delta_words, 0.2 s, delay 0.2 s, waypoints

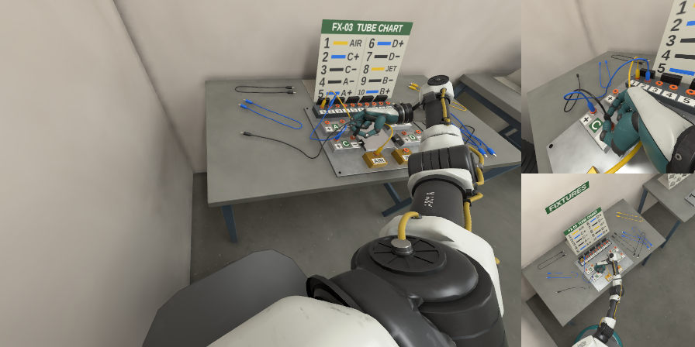R 373 424 465, -61 65 -45, -62 -3 78, 3, tips 17 34 107, 18 57 108, 7 46 63, -10 44 55, -22 42 51. Base. Head -27 48. Camera 487, 6 84 55, 100 -7 0

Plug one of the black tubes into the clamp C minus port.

R down 2 tipright 1 close 3t500507496i502493496m500500500r500499500l500500500 B500500500 E501500
